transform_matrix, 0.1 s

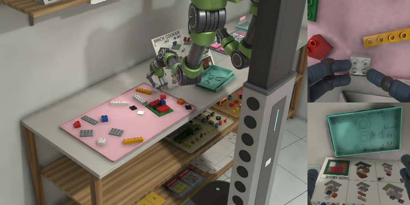R 463 -401 997, 0 0 -100, -9 100 0, 126, tips 0 -75 146, 12 74 147, -12 74 147. L 577 -50 814, 1 0 -100, 100 2 1, 20, tips 0 19 129, 12 -18 131, -12 -18 131. Base. Camera -833 1528 2034, 57 -63 -53, -74 -68 1
right matrix: -0.996 -0.089 -0.002 0.463 -0.089 0.996 -0.002 -0.401 0.002 -0.002 -1.000 0.997; gripper: 0.126; thumb: 0.000 -0.075 0.146; index: 0.012 0.074 0.147; middle: -0.012 0.074 0.147
left matrix: -0.024 1.000 0.013 0.577 1.000 0.024 0.002 -0.050 0.001 0.013 -1.000 0.814; gripper: 0.020; thumb: 0.000 0.019 0.129; index: 0.012 -0.018 0.131; middle: -0.012 -0.018 0.131
base: 0.000 0.000 0.000

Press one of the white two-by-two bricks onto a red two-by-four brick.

right matrix: -0.996 -0.089 -0.001 0.464 -0.089 0.996 -0.003 -0.401 0.001 -0.003 -1.000 0.997
left matrix: -0.024 1.000 0.012 0.577 1.000 0.024 0.001 -0.049 0.000 0.012 -1.000 0.804; index: 0.012 -0.019 0.131; middle: -0.012 -0.018 0.130
